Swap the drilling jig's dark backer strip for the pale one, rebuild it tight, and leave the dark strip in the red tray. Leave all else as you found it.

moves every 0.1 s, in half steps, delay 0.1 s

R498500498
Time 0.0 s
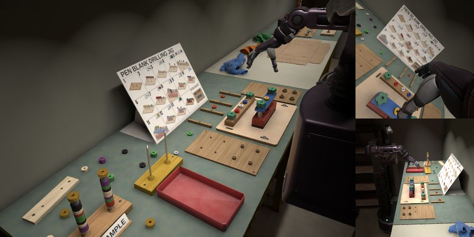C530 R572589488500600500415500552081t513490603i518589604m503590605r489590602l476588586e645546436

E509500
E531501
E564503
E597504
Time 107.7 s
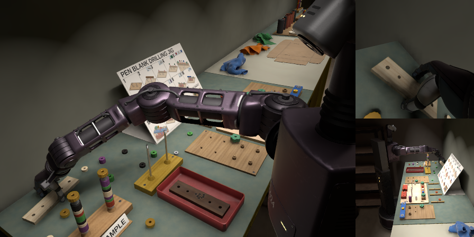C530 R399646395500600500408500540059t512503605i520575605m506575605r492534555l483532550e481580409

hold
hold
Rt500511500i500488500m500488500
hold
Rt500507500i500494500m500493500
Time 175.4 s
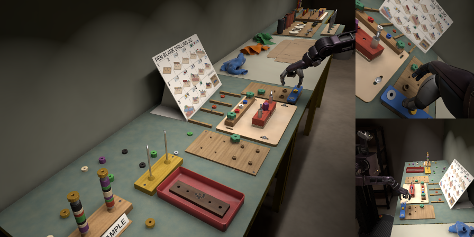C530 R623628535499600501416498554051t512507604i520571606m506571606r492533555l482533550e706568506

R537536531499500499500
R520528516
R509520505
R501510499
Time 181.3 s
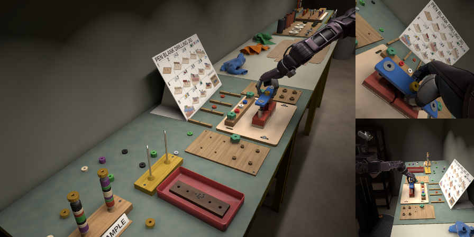C530 R582621495502600504416499554032t513516605i520560605m505560605r491535547l482535543e661558508

R500506497
R500506497t501524493r500501500
hold
hold
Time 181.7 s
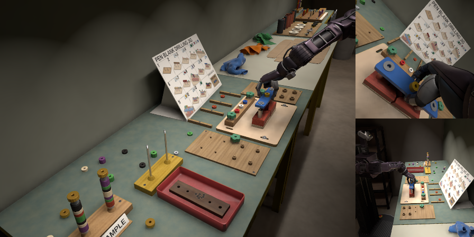C530 R582622495502600504416499554032t512516604i520561605m505561606r491535547l482535543e660559509

hold
R500500497501500499500
R498504496t502522494m500489496
R497506497501500499500
R499506499501500499500
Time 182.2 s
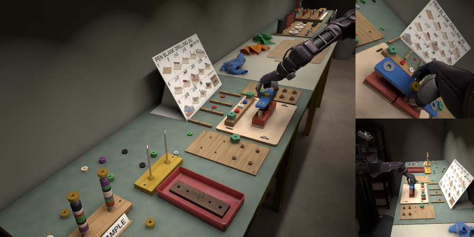C530 R582623495502600504416500554032t512516604i520561605m505561606r491536547l482535543e660559509

R500506497
R500508497
R500510497
R500510497
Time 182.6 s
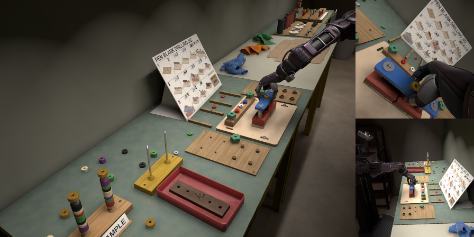C530 R582625495503600505416500554032t512516604i520560605m505561605r491536547l482535543e659560509

R500506497
hold
R500502497501500499500
hold
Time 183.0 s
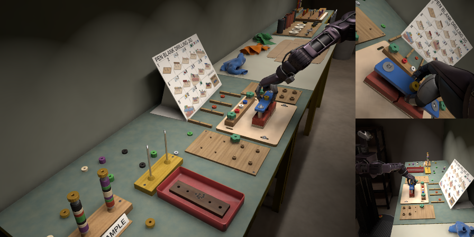C530 R582626495503600505416500554032t512516604i520560605m505560605r491536547l482535543e659561509

hold
R500500497
R500498497501500501500
R501498496500500503500t502524493
R503498494
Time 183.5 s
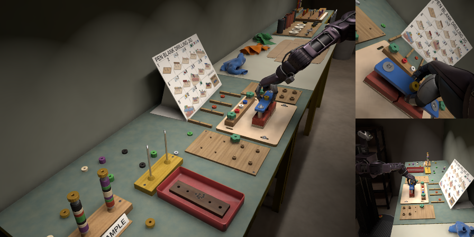C530 R582626495503600506416499554032t512516604i520560605m505560605r491536547l482535543e658561509

R503498497499500501500
R501498501499500501500
R497498500
R494498497497500500500
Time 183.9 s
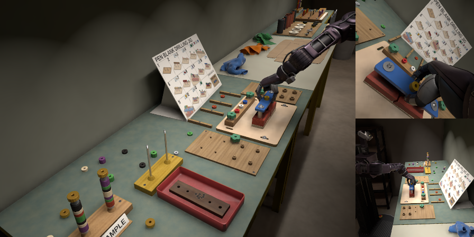C530 R582626495502600505416499554032t512516604i520560605m505561605r491536547l482535543e660561509

R496500496
R500500494499500501500
hold
R501500499497500503500
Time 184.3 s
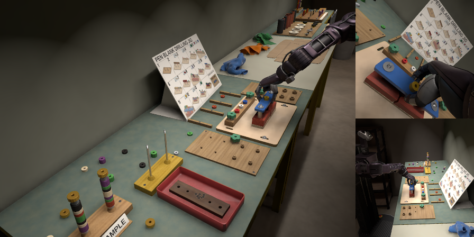C530 R582626495502600504416500554032t512516604i520560605m505561605r491536547l482535543e660562509

hold
hold
hold
R497500497503500497500
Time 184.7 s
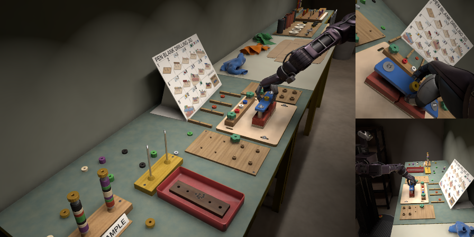C530 R582626495500600502416499554032t512516604i520560605m505561605r491536547l482535543e661562510

R497502497
R498502496503500497500
hold
hold
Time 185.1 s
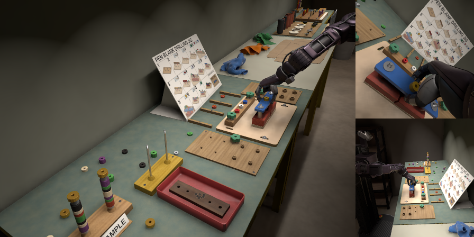C530 R582627495501600503416499554032t512516604i520560605m505561605r491536547l482535543e659562509

Rt502518496i499491498m500492498
R499498499t501506499i500497499m500497499
R499492499t500499500i500501500m500501500
R498484496t500497500i500503500m500503500
R493468490500498500500t500496500i500505500m500505500
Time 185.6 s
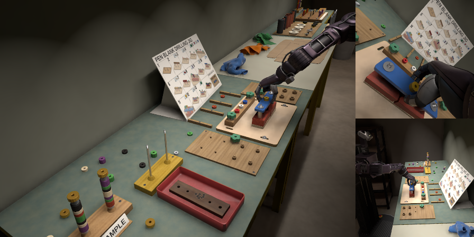C530 R582626495502600503416500554034t512515604i521561605m505561605r491536547l482535543e659562509

R485456481500496500500t500493500i500509500m500509500r500500503l500498502e493466490
R466454463500490500500t500495500i500507500m500506500r500499503l500499502
R448464441500486500500r500497504l500499503
R433480425497484500500t501500500i499501500r500499505
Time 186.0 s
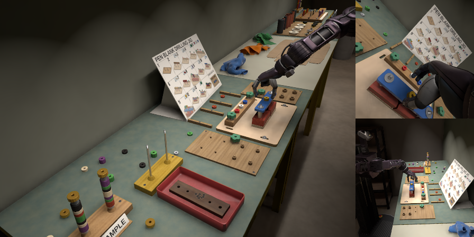C530 R577618490502600503414500551049t512508604i520570605m505570605r491535550l481534545e657557507

R427496419497482500500r500500503l501498503e424496468
R424508417497480500500r500501503l501498503
R424518417499480501500r500500502l501499503
R426530418499482501500
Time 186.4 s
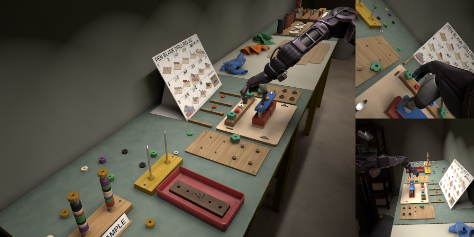C530 R563618475502600502408501539049t513508604i520570605m505570605r491534554l482532548e642556501

R429540421497482503500e426530456
R438550432497484503500
R448558441499486501500
R464558459499490501500
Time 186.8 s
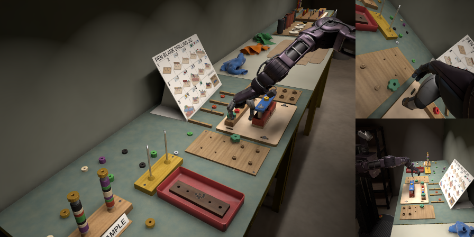C530 R549626460501600500404501528049t513508604i520570605m505570605r491534555l482532550e626562492

R478554474499494501500
R491542486
R497526494
R500512497e499520501
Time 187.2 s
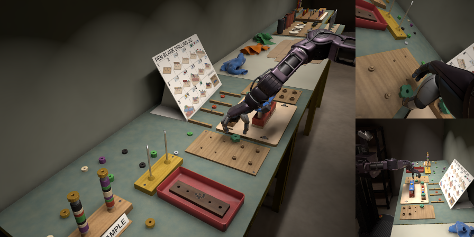C530 R545636455501600500403501524049t513508604i520570605m505570605r491534555l482532550e620570488

hold
hold
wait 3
R503502503501496501500
R504506504501492501500
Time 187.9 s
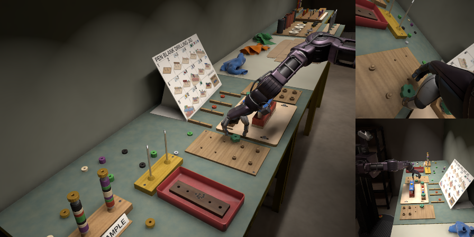C530 R545637455500600500403501524049t513508604i520570605m505570605r491534555l482532550e620573488

R504518504
R503524503500496500500
R501524501
R501516499
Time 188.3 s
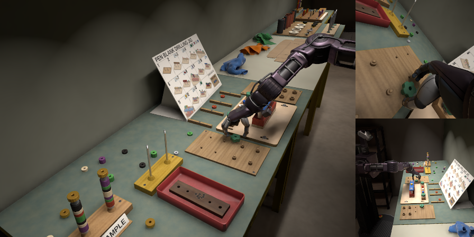C530 R545640456500600500402500521049t513508604i520570605m505570605r491534555l482532550e621575489

R500510497
hold
hold
hold
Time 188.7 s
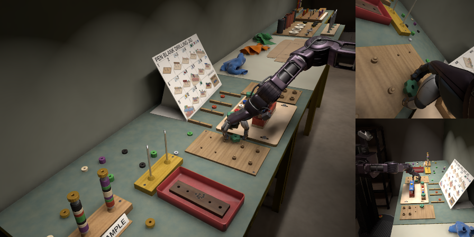C530 R545643456500600500402500520049t513508604i520570605m505570605r491534555l482532550e621577489

Rt500512500i500488500m500488500
hold
Rt500511500i500488500m500488500
Rt500504500
Ri500499499m500498499
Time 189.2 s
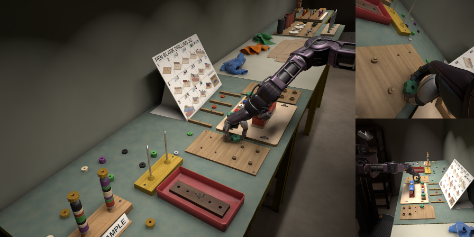C530 R545643456500600500402500520029t513517605i520560606m505559606r491534555l482532550e621577489

Rt501509498i500497499m500497498r500500499l500501499
Rt501516496i499495498m500494497r500500497l500500498
Ri499494499
R501496499t501515496i499491498m500491497l501500498
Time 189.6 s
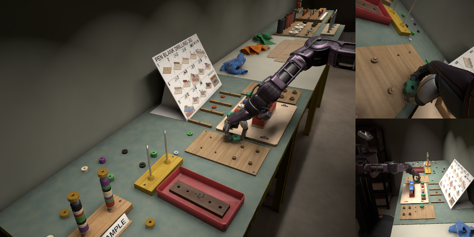C530 R545643456500600500402500520027t513519605i520559605m505559605r491534554l482533549e621577489

R501488499r500500498l501501498
R503476500r500500498
R507462504r500500498l500500498
R517448511500502500500e518458513
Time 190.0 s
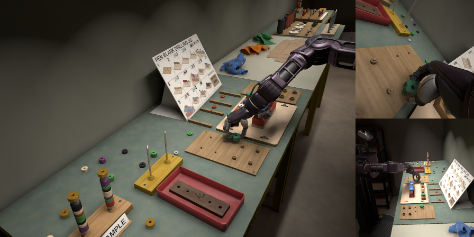C530 R545641457500600500402500520026t513519604i520558605m506558605r492534551l483533546e621575489

R529434521500504500500r500500498l500500498
R542430534500508500500
R551428542500508500500
R559430549500510500500r500501498l500501499
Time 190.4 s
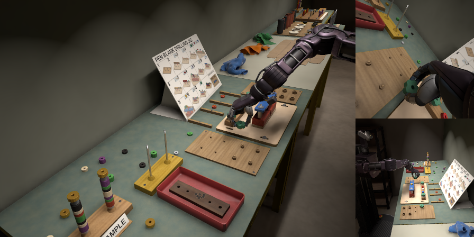C530 R550629461500600500403500523026t513519604i520558605m506558605r492534549l482533544e627566494

R563434553501510499500e574448535
R566444555500510497500
R565456554500510497500
R557478547500510500500
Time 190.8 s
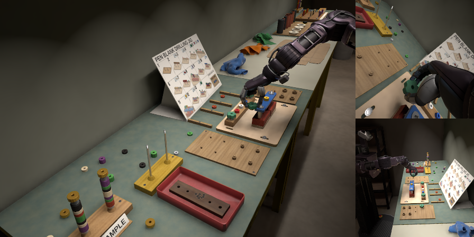C530 R563616472500600500404500530026t513519604i520558605m506558605r492535548l482534543e641557501

R545500536500508500500
R529514524
R513520512
R501516501
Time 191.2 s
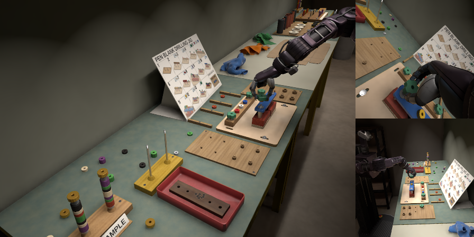C530 R572614480499600500406500535026t513519604i520558605m506558605r492535548l482534543e652557506

R500508497
hold
hold
hold
